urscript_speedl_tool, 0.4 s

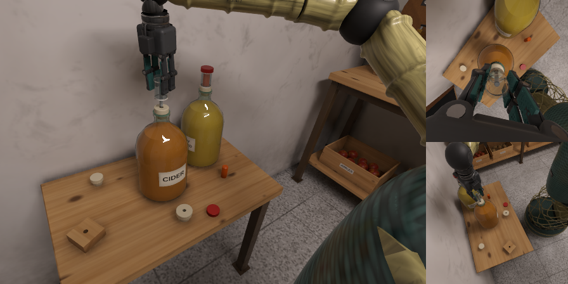R -117 259 629, 4 100 6, 87 -1 -49, 35. Camera 656, 6 57 82, 99 -10 0

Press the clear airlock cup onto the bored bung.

speedl(in_tool([-0.003, -0.001, 0.043, 0.00, 0.00, 0.00]), a=5)
rq_move(197)
